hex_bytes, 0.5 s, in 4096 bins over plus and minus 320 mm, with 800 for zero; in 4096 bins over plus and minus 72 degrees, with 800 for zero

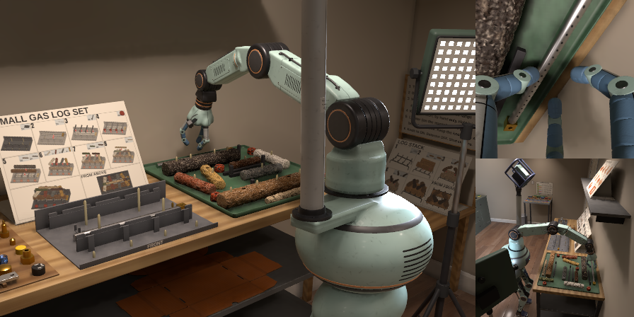R -138 562 1977, -19 95 23, -60 -30 74, 41, tips 0 -28 146, 25 14 147, -25 14 147. Base. Camera 636, 1 30 95, 100 -3 0

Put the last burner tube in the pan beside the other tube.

7B381F8707F88027FEB74800800800800800800800800800800800800
